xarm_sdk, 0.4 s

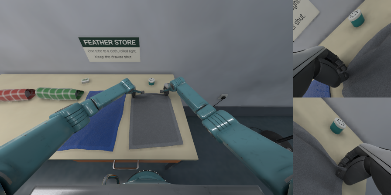R 661 -148 814, -1 1 -100, 100 8 -1, 0, tips 16 43 121, 20 60 125, 4 57 124. L 643 100 815, -1 0 -100, -100 -7 1, 3, tips 16 -43 122, 21 -61 125, 4 -60 124. Base. Head 0 49. Camera 141 0 1373, 66 0 -75, 0 -100 0
right.set_servo_cartesian([660.9, -147.9, 813.9, -179.4, -0.6, 94.3])
right.set_gripper_position(2)
right.move_thumb(16.4, 43.4, 121.2)
right.move_index(20.3, 60.0, 124.5)
right.move_middle(4.2, 57.4, 123.6)
left.set_servo_cartesian([642.6, 100.2, 814.6, 179.4, -0.2, -86.1])
left.set_gripper_position(27)
left.move_thumb(16.2, -42.6, 121.7)
left.move_index(20.9, -61.2, 125.2)
left.move_middle(4.5, -60.2, 124.4)
base.move(0.0, 0.0, 0.0)
head.move(0.1, 48.8)

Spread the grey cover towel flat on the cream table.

right.set_servo_cartesian([659.1, -150.5, 807.8, -178.7, -0.2, 94.3])
right.set_gripper_position(0)
right.move_thumb(19.2, 65.2, 111.1)
right.move_index(19.9, 39.5, 116.7)
right.move_middle(4.7, 49.6, 120.8)
left.set_servo_cartesian([641.2, 101.2, 809.2, 178.8, 0.1, -86.2])
left.set_gripper_position(0)
left.move_thumb(18.5, -65.6, 110.5)
left.move_index(19.9, -40.2, 116.2)
left.move_middle(4.5, -50.1, 120.7)
